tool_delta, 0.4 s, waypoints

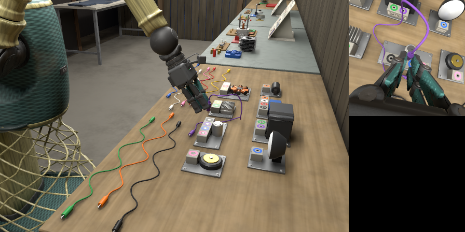R 88 399 897, 52 84 -18, -32 -1 -95, 12. Base. Camera 501, 0 44 90, 100 0 0

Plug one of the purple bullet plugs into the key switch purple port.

R500500500500500500488 B500500500
